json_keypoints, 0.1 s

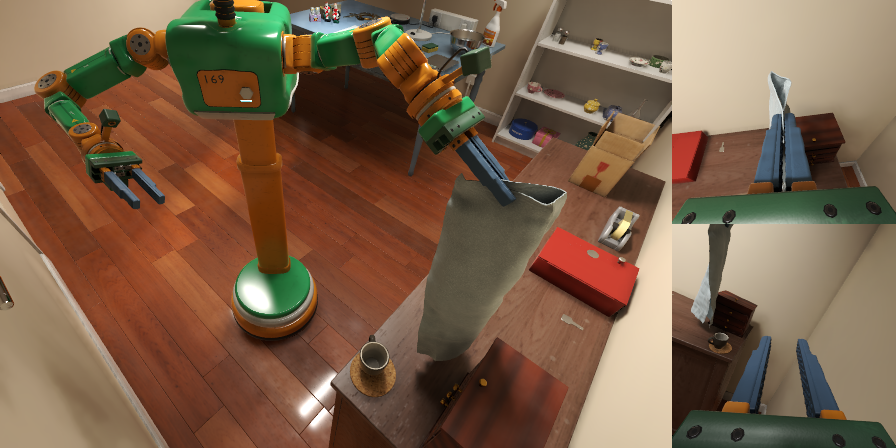R 463 -92 1146, 71 71 -5, 67 -65 35, 30. L 581 452 1268, 66 59 -47, 67 -75 1, 3. Camera 908 200 1554, -69 6 -72, 4 100 5
{"right": {"points": [378.7, -176.6, 1151.6, 446.4, -75.3, 1137.1, 480.3, -108.0, 1154.8]}, "left": {"points": [501.3, 381.4, 1324.3, 588.1, 443.3, 1268.3, 573.1, 460.2, 1268.1]}}

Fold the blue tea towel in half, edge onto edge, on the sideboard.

{"right": {"points": [378.8, -176.7, 1151.5, 446.4, -75.5, 1137.1, 480.4, -108.2, 1154.8]}, "left": {"points": [502.0, 381.0, 1323.1, 586.4, 442.1, 1262.7, 573.1, 457.1, 1262.6]}}
